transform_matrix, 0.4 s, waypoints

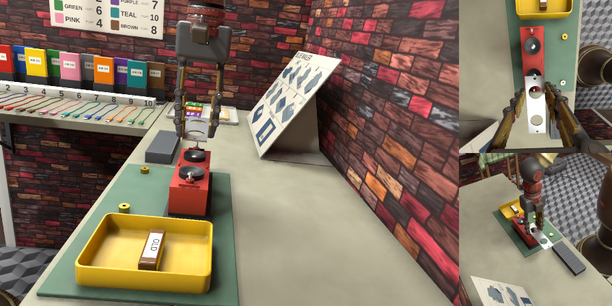R 653 201 120, 0 1 -100, -93 -36 0, 44. Camera 884 -328 286, -27 90 -35, 94 33 12
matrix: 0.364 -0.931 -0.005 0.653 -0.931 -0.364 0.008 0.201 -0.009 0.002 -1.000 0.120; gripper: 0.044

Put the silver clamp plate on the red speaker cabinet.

matrix: 0.364 -0.932 -0.002 0.686 -0.932 -0.364 0.002 0.122 -0.003 0.001 -1.000 0.120; gripper: 0.033
